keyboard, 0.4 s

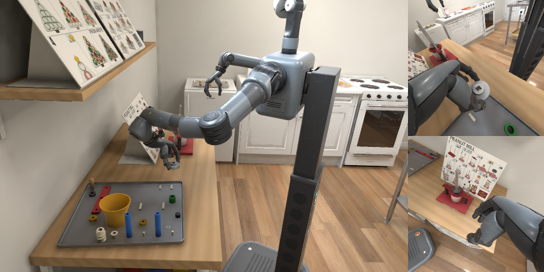R 78 466 1707, 21 94 -27, -98 21 -4, 40, tips 17 18 124, 26 75 125, 6 75 124, -15 75 121. L -115 613 1112, 35 91 -20, -38 -5 -92, 32, tips 16 -12 123, 26 -76 125, 6 -45 64, -14 -42 57. Base. Camera 739, 1 40 92, 100 -3 0

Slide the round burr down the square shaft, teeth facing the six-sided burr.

R> x1 L> r40 w94 k1 q2 j1 x16
